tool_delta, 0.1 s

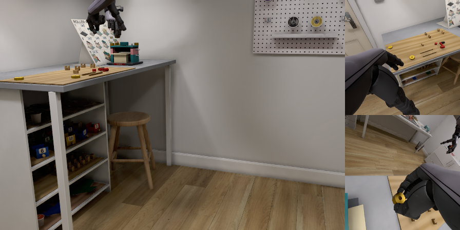R -316 20 1962, -1 100 0, 44 1 -90, 19, tips 15 28 124, 22 63 126, 5 60 125, -12 43 55, -28 41 50. L -226 -12 1238, 19 91 38, 93 -4 -37, 96, tips 15 10 124, 26 -104 125, 5 -104 126, -11 -40 66, -27 -38 59. Base. Camera 998, 0 24 97, 100 1 0

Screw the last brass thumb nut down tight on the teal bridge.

R500500500500500500485t501516496i499490497m500495498r500500500l500500500 L500500500500500500500t500501500i500500501m500501500r500500500l500500500 B528486444
